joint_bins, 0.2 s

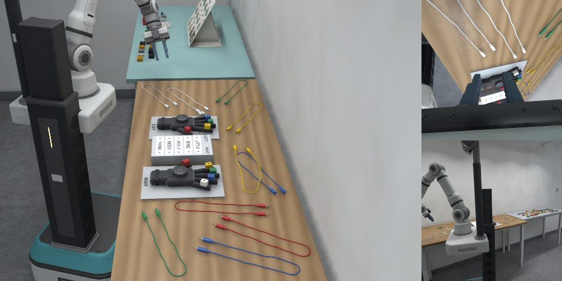R joints 23 22 121 -36 59 -16, 373 -256 197, -41 -38 -83, 36 -90 23, 35. Torso joints 503. Base. Camera -1697 -1009 1051, 84 21 -51, 25 -97 1

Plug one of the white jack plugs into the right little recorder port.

139 148 130 89 126 126 66 128 128 128 128
